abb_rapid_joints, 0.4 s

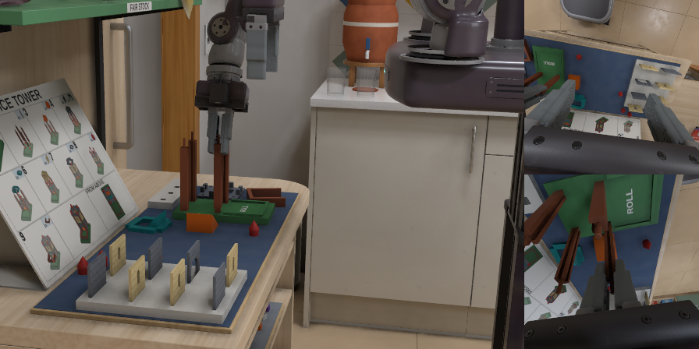R joints -23 33 51 62 37 32 -102, 454 53 153, -1 34 -94, -100 -5 0, 13. L joints 10 6 12 128 0 35 -10, 337 240 328, 0 0 -100, 0 100 0, 94. Torso joints 893. Base. Camera 112 1452 467, 18 -95 -25, -98 -19 2
T_ROB_R: MoveAbsJ [-22.6,33.5,51.1,61.8,37.4,31.8,-101.8], vmax, fine, tool0;
T_ROB_R: g_MoveTo 13.1;
T_ROB_L: MoveAbsJ [10.4,6.0,11.6,127.7,0.0,34.7,-10.5], vmax, fine, tool0;
T_ROB_L: g_MoveTo 94.0;
Set_torso [893.3];
Set_base [0.0,0.0,0.0];

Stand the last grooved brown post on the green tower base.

T_ROB_R: MoveAbsJ [-22.6,34.3,52.0,60.9,38.9,30.6,-103.1], vmax, fine, tool0;
T_ROB_R: g_MoveTo 0.1;
T_ROB_L: MoveAbsJ [10.5,6.1,11.6,127.6,0.0,34.7,-10.5], vmax, fine, tool0;
